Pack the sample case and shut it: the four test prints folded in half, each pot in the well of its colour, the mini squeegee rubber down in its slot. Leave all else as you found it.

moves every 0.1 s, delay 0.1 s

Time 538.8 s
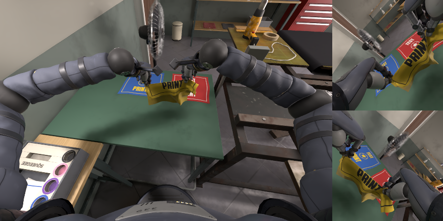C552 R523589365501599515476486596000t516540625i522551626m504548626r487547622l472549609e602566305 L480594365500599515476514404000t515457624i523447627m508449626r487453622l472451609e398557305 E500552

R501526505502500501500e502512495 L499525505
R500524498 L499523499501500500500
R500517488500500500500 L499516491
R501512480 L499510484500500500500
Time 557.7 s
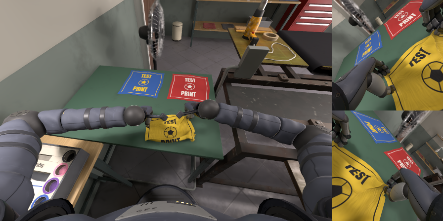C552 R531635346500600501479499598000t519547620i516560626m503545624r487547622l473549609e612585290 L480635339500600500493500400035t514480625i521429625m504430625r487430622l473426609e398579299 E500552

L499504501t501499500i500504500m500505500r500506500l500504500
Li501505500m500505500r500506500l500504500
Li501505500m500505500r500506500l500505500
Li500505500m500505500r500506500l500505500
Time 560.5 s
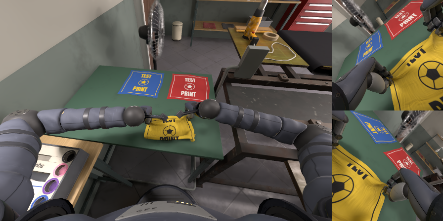C552 R531633345500600501478499598000t519548620i516560626m503543623r487547622l473549609e612585290 L479634338500600501494501400000t514462622i521449626m502454625r487453621l472451610e398578299 E500552

R500483494501499500500 L499483497502499500500
R499482494502499500500 L499482496
R499481495m501495497 L500482495501499501500
R499483496501499500500 L500483496501499501500
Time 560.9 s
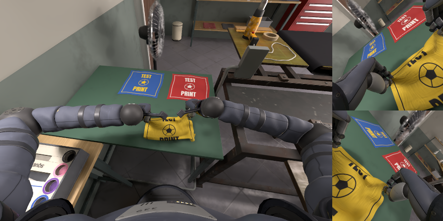C552 R531625342500600504477497597000t519548620i516560626m504542623r487547622l473549609e613582290 L479625337500600503495503400000t515462622i522449626m502454625r487453621l472451610e397575300 E500552

R499486496501499501500 L500486497502499500500
R500489496t499522488 L499489498
R500491497501499500500 L499492498
L500495499
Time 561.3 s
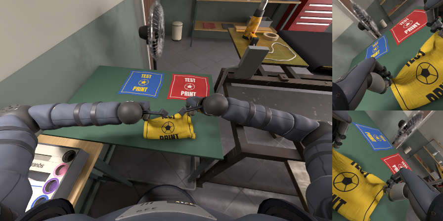C552 R530620341499600505476495597000t521547620i518559626m506543624r487547622l473549609e614581290 L479621336500600505496505400000t515462622i522449626m502454625r487453621l472451610e397574300 E500552

R500498499500500500500
R500500500
R500500500
hold
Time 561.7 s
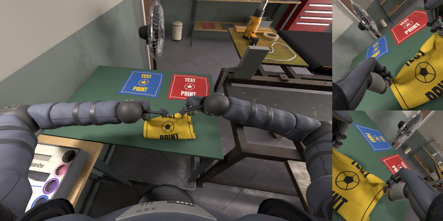C552 R530619341499600505476495597000t521548620i517559626m506543624r487547622l473549609e614580290 L479620336499600505496505400000t515462622i522449626m502454625r487453621l472451610e397574300 E500552

hold
R500498499501500500500 L500498499501500500500
R499494498 L499494498502500500500
R499489497503500500500 L499489497503500501500e499494502
R499485495504501500500 L499486497504501501500e500490503
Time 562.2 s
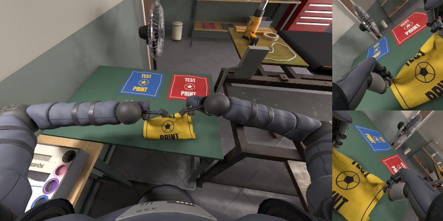C552 R530618340499600506476494597000t521548620i517559626m506543624r487547622l473549609e614580290 L479618335499600507496507400000t515462622i522449626m502454625r487453621l472451610e397573300 E500552

R500482493505501501500 L500482495505501501500
R500478493507501501500e503491501 L499477494506501500500
R499475492507501501500 L499474494507501500500
R498473492507501500500 L499474494508501501500
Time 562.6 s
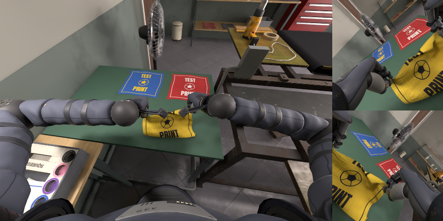C552 R530607337498599517478483596000t521548620i517559626m506543624r487547622l473549609e615577291 L478608333499599516495516401000t515462622i522449626m503454625r487453621l472451610e396568302 E500552

R499474493507501500500 L499474495507501501500
R499474495507501501500 L499474497507502501500
R499474497508501501500 L499474500508501501500
R498474499508501500500 L499474501508501501500e499486503
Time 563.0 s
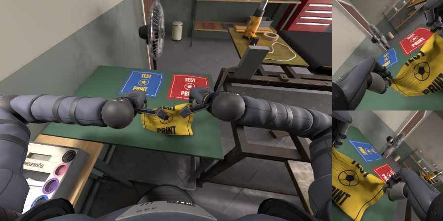C552 R529596336498596528479472594000t521547620i517559626m506543623r487547622l473549609e615574292 L478596332498596528493528404000t515462622i522449626m503454625r487453621l472451610e396564303 E500552

R499474501508501500500 L499474503508501500500e499485502
R499474503508501500500 L499474504508501500500
R499475503508501501500 L499474505508501501500
R499474503508501501500 L499475505508501501500
